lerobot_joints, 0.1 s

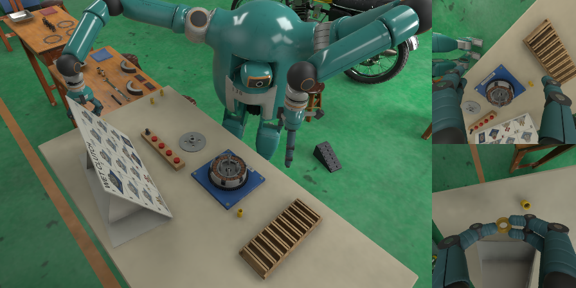R joints 69 103 -77 90 104 -69 -141, 392 -571 73, -1 -2 -100, -80 60 0, 16, tips 0 -19 129, 12 15 131, -12 14 130. L joints 144 65 -124 116 -59 64 73, 410 174 205, -1 1 -100, 97 25 0, 126, tips 0 76 145, 12 -74 146, -12 -74 147. Torso joints 460. Base. Camera 1066 162 848, -66 -21 -72, -31 95 1
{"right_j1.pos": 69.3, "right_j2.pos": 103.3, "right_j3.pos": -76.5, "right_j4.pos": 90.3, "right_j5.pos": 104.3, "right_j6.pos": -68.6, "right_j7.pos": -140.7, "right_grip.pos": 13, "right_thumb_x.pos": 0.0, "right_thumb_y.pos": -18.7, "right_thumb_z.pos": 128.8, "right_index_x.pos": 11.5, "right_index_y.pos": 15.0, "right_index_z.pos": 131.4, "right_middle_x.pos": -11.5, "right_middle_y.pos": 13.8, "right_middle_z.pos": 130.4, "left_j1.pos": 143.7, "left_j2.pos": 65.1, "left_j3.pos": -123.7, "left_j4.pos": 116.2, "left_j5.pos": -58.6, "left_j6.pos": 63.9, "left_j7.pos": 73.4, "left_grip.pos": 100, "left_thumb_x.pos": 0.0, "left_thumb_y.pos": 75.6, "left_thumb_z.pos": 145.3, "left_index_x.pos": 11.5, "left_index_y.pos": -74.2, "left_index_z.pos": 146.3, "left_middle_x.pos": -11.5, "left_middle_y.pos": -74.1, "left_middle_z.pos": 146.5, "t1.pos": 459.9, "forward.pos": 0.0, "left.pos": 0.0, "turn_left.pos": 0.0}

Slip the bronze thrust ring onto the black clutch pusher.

{"right_j1.pos": 67.0, "right_j2.pos": 111.1, "right_j3.pos": -76.5, "right_j4.pos": 104.2, "right_j5.pos": 104.2, "right_j6.pos": -64.8, "right_j7.pos": -136.5, "right_grip.pos": 1, "right_thumb_x.pos": 0.0, "right_thumb_y.pos": -11.1, "right_thumb_z.pos": 125.1, "right_index_x.pos": 11.5, "right_index_y.pos": 6.0, "right_index_z.pos": 126.3, "right_middle_x.pos": -11.5, "right_middle_y.pos": 7.6, "right_middle_z.pos": 127.0, "left_j1.pos": 143.7, "left_j2.pos": 65.1, "left_j3.pos": -123.7, "left_j4.pos": 116.2, "left_j5.pos": -58.7, "left_j6.pos": 63.9, "left_j7.pos": 73.5, "left_grip.pos": 100, "left_thumb_x.pos": 0.0, "left_thumb_y.pos": 75.9, "left_thumb_z.pos": 144.6, "left_index_x.pos": 11.5, "left_index_y.pos": -73.5, "left_index_z.pos": 146.4, "left_middle_x.pos": -11.5, "left_middle_y.pos": -73.2, "left_middle_z.pos": 146.3, "t1.pos": 459.9, "forward.pos": 0.0, "left.pos": -0.1, "turn_left.pos": 0.0}
